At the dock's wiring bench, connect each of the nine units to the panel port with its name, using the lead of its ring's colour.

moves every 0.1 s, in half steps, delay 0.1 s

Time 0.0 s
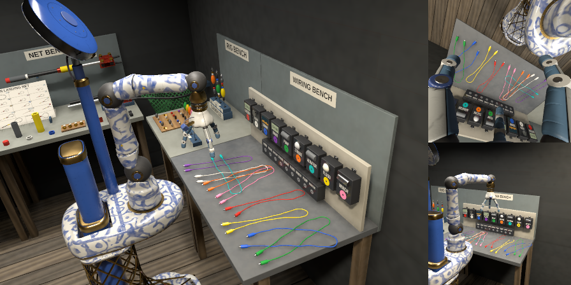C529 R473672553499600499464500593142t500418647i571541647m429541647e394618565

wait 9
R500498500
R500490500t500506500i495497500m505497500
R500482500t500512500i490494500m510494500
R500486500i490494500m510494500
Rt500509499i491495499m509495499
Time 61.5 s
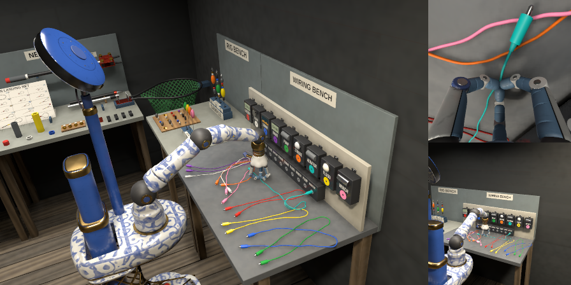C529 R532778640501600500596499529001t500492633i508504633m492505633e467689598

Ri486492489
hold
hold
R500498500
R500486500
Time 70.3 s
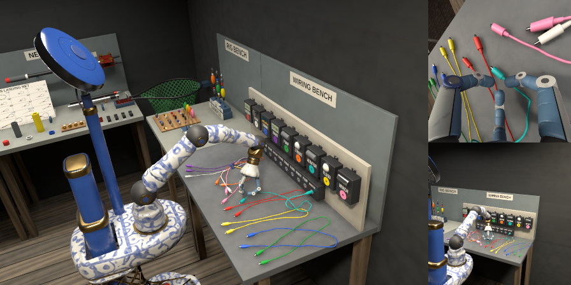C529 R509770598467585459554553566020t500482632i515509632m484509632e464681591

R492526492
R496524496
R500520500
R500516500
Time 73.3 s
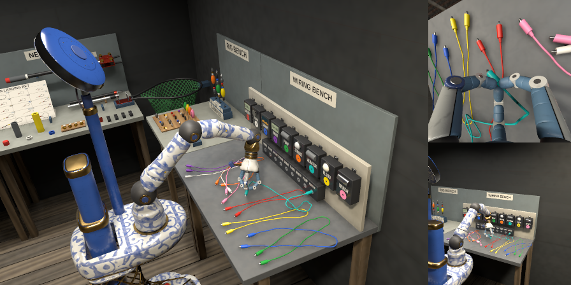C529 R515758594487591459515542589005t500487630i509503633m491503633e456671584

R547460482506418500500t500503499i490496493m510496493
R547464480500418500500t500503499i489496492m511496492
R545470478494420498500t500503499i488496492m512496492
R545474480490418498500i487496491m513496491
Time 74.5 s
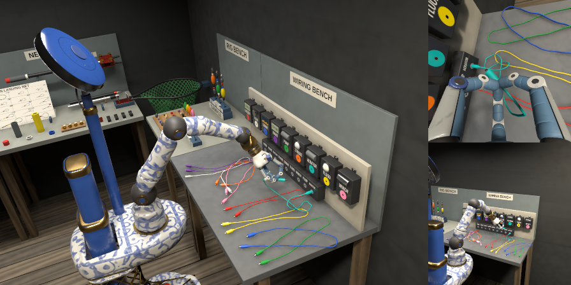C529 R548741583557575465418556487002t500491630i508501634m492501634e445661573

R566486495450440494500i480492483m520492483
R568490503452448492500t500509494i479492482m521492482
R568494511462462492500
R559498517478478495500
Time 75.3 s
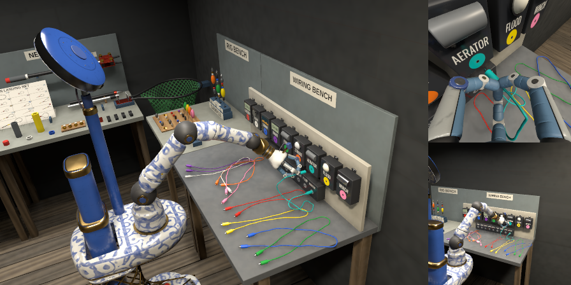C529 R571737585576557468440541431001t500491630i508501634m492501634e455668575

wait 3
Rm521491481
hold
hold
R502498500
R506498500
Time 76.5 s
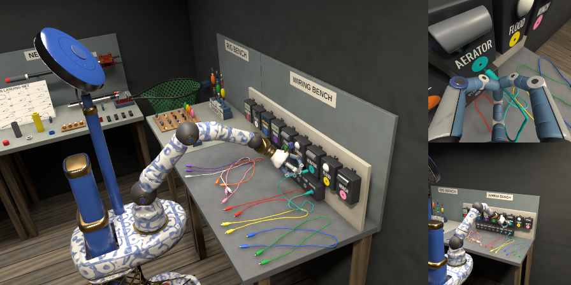C529 R573737586576557469441542431001t500491630i508501634m492501634e457670575

R508498502
R508498502
R510498502
R508500502
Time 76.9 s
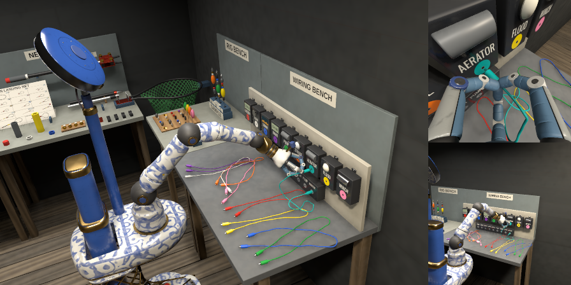C529 R575737587576557469441541431001t500491630i508501634m492501634e458671576

R508500504
R508498504
R510500502
R510500502
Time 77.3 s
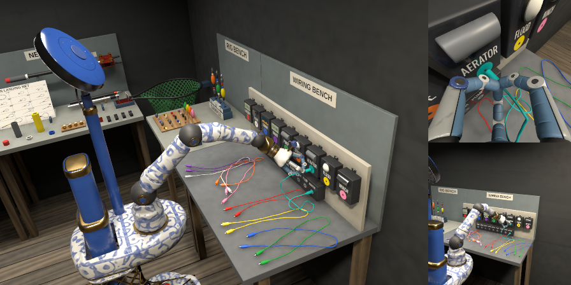C529 R577737587576557468440541431001t500491629i508501634m492501634e460672576

R510500504
R512500505
R514502505
R514500505
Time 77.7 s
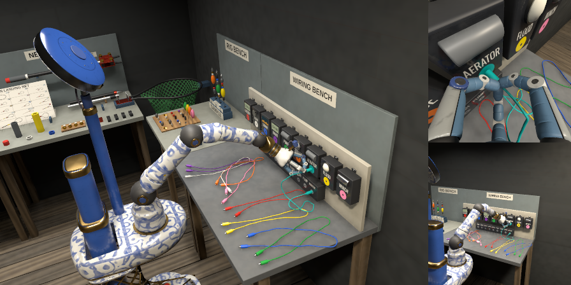C529 R578737588576557468440541431001t500492629i508502634m492502634e461674576

R514500507
R518500507i478490481
R520500507
R522502509t500507495
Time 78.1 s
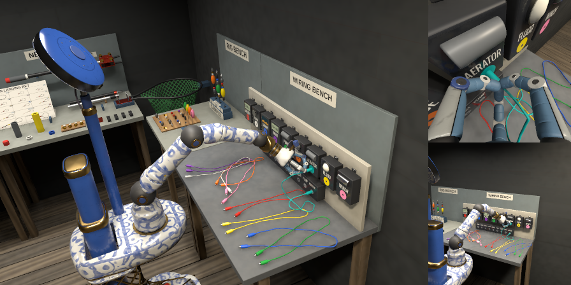C529 R579737588576557468440541431001t500493629i508504634m491504634e462674577

R526502509
R504502500i479488482
R502504500m523487482
hold
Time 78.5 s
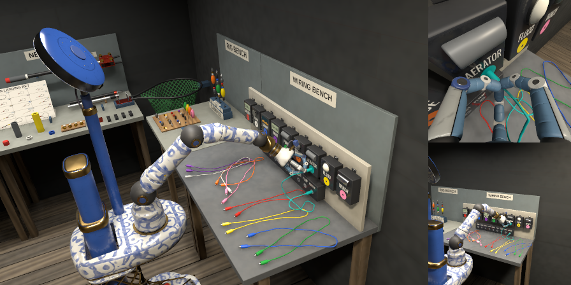C529 R578737588576557469441542431000t500493629i508503634m491503634e461674577

hold
Ri478489481m522489481
hold
R504500502
R500500500
R498502498t500508494
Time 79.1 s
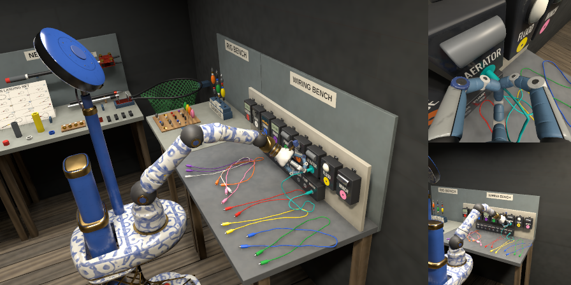C529 R578737588576557469441542431000t500493630i508502634m492502634e461673577

R494500498
R494500498
R494500498
R494500498m522491480
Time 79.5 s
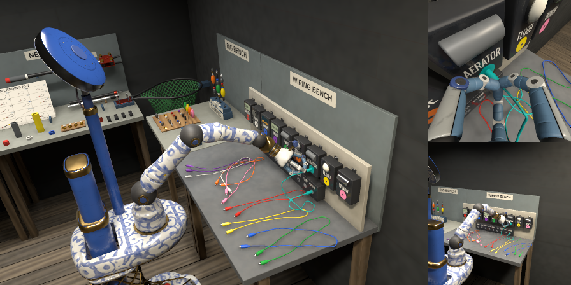C529 R578737588576557469441542431000t500492630i508501635m492501635e460673576

hold
hold
Rt500510493
hold
hold
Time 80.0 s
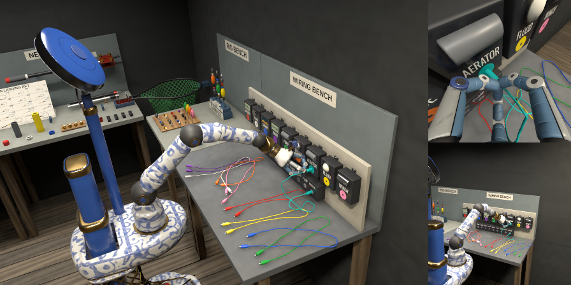C529 R577737587576557469441542431001t500491631i508501635m492501635e460673576

hold
hold
Rm523491480
hold
hold
Ri477491480
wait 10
Rt500511492
hold
hold
hold
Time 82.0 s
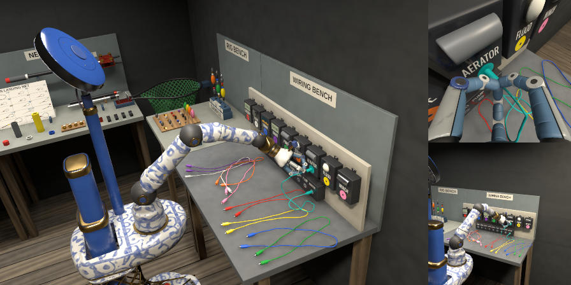C529 R577737587576557469441542431001t500491631i508501635m492501635e460673576

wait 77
Rm523490480
hold
hold
Ri478491480m522491480
Rt500506495i484495486m515495486
Rt500498499i497502494m503502494
Rt500493501i505506497m495506497
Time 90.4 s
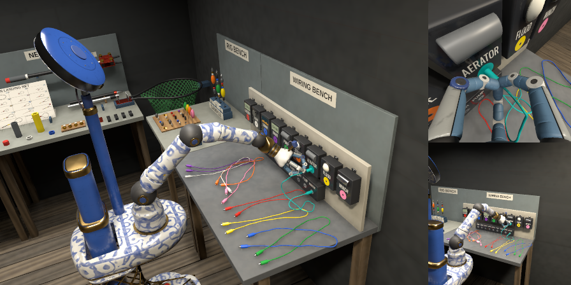C529 R577737587576557469441542431001t500491631i508501635m492501634e460672576

R498500500i506507498m494507498
Ri506508499m493507500
Ri504504501m496503501
Ri501501501
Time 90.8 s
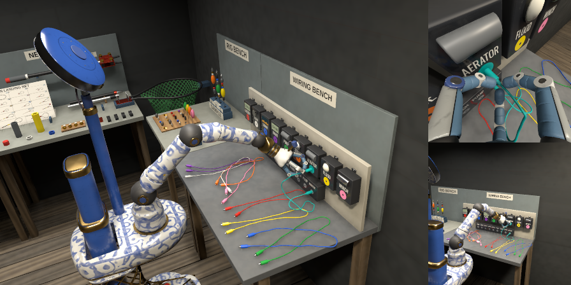C529 R577737587576557469441542431015t500485632i514508632m487508632e460672576

Rt500499501
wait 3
R498498500
R490492504
R476486507
R451478512504502502500
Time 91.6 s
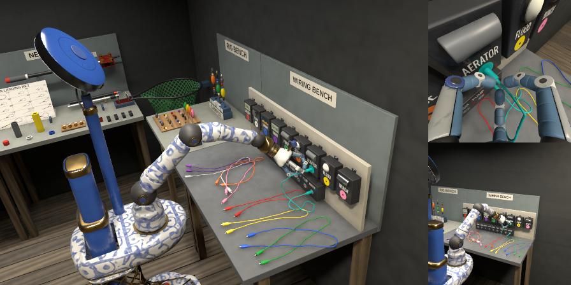C529 R575736588576557469441542431017t500484633i514508633m486508632e458670576

R429474515510504502500
R407482517518510507500
R393496523527518513500
R390510533533524516500
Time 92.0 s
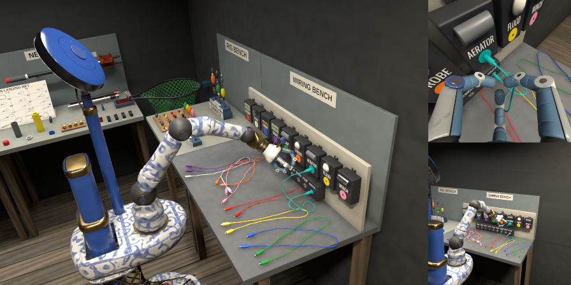C529 R559732591573562471436546438017t500484633i514508633m486508632e445661575

R392516541535526518500
R399522549537528520500
R405526557539532522500
R418530570537536524500
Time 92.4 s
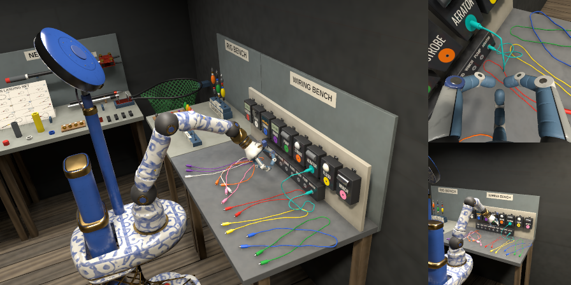C529 R536736601560577476421551466017t500484633i514508633m486508632e435656576

R430532581535538526500
R442534589533538526500
R453534596533540526500
R467536603531542528500
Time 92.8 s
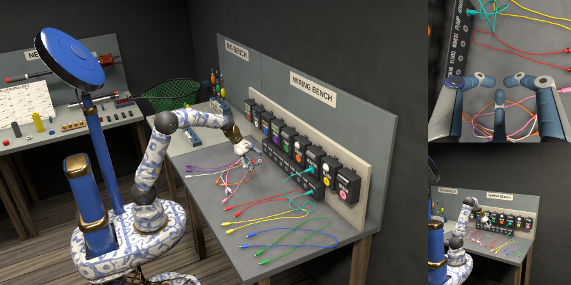C529 R523742616543589482410543497017t500484633i514508633m486508632e438657578

R479536607527540527500
R491536610523540527500
R501536608521538525500
R511540607517536523500
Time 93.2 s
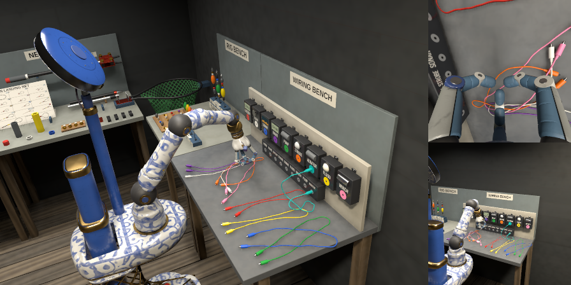C529 R517751642518598492409520535017t500484633i514508633m486508632e454671591

R517546601515532521500
R514558577511526519500
R510560545509520512500
R505550520506512506500
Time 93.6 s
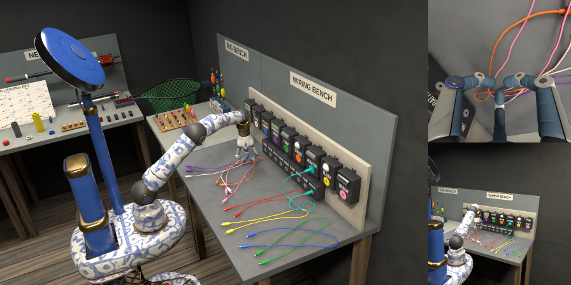C529 R519761660503600498416504555017t500484633i514508633m486508632e463685602

R504532506
R502514500
hold
hold
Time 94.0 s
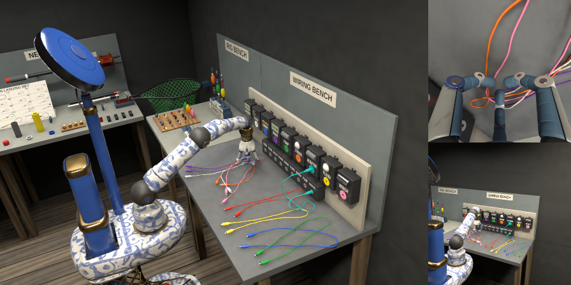C529 R520768662500600500419500559017t500484633i514508633m486508632e465691604

hold
R500504500
R502512500
R504520500
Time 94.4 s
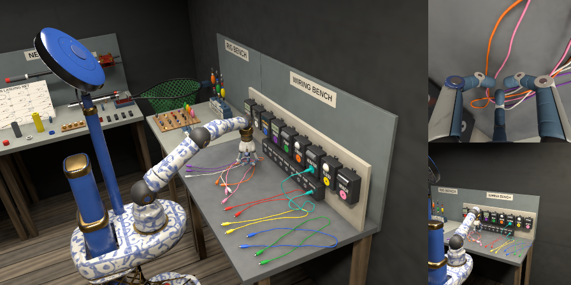C529 R520769662500600500419500559017t500484633i514508633m486508632e465691604

R504526500
R502526500
R502524500
R502522500
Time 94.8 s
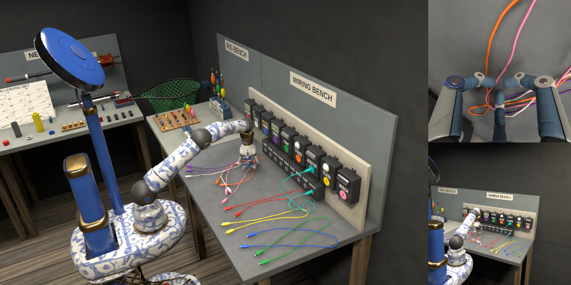C529 R520774662500600500419500559017t500484633i514508633m486508632e466693604

R500516500
R500510500
R500506500
hold
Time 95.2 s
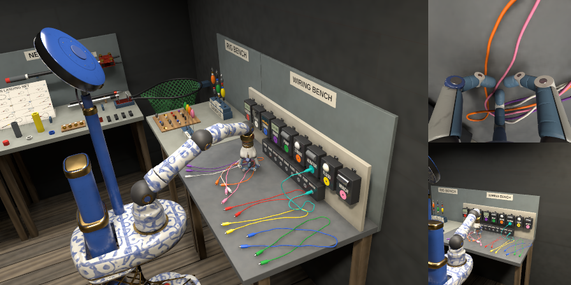C529 R521778662500600500419500559017t500484633i514508633m486508632e467695605

hold
Rt500503500i497498500m502499500
Rt500505500i495497500m504498500
Rt500505500
Rt500505500i495497500m504497500
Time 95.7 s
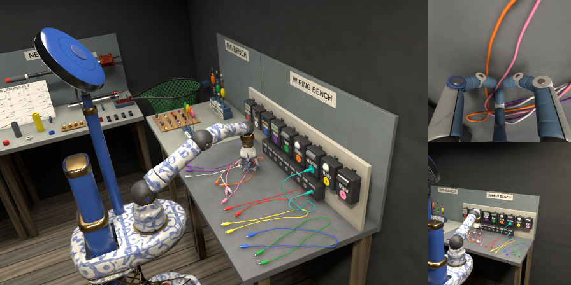C529 R521778662500600500419500559009t500488633i510506633m488507633e467694605

Rt500505500i495497500m504497500
Rt500505500i495497500m504497500
Rt500506499i494497499m505497500
Rt500501498i498499498m505497499
